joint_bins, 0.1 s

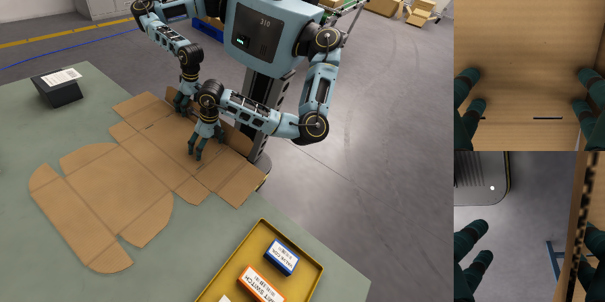R joints 69 45 -90 130 68 -88 86, 326 -108 816, 2 0 -100, 100 -1 2, 82, tips 19 -48 131, 19 50 131, -19 50 131, -19 -49 131. L joints 52 28 -63 103 59 -103 64, 433 87 815, 0 0 -100, -100 0 0, 97, tips 19 56 131, 19 -57 131, -19 -56 131, -19 56 131. Torso joints 642. Base. Camera 833 415 1404, -56 -33 -76, -64 76 13

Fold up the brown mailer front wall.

130 140 130 134 127 129 121 182 128 128 128 128 128 128 128 128 128 128 128 128 128 128 127 128 126 128 128 210 128 128 128 128 130 128 128 128 128 128 127 128 128 128 128 128
